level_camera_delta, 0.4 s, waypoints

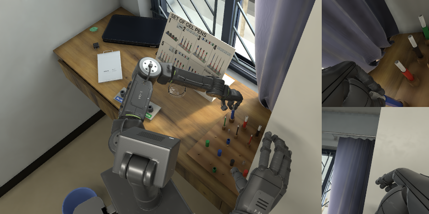R 126 525 249, 10 42 90, 58 -76 30, 81, tips 13 -10 103, 18 89 104, 3 90 105, -11 90 102, -24 88 86. L 236 1161 790, 0 100 0, -95 0 -32, 3, tips 12 -29 104, 20 -43 106, 5 -46 105, -8 -34 55, -18 -33 49. Base. Camera 2165, -7 82 57, 100 8 0

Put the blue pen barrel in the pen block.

R501500499t500500500 L440457521499500500497t501497499i500498500m500500500r500500501l500500500 B500500500
